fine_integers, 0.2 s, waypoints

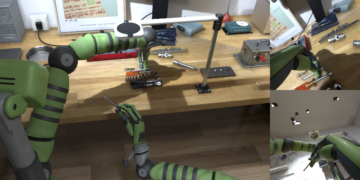R 420 142 868, 21 95 24, 34 -31 89, 6, tips 15 31 146, 23 54 145, 6 50 144. L 763 266 815, -4 -5 -100, -64 -77 7, 10, tips 15 -28 147, 23 -53 144, 6 -53 144. Camera -140 -351 1628, 60 45 -66, 60 -80 0
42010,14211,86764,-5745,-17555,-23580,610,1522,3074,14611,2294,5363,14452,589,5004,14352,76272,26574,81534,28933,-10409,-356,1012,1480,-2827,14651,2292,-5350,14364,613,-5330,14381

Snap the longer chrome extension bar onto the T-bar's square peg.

42034,14212,86757,-5747,-17553,-23582,0,1745,3959,14621,2080,4255,13960,593,5009,14363,76269,26553,81459,28929,-10415,-367,127,1478,-3285,14594,2287,-4855,14367,613,-4832,14381
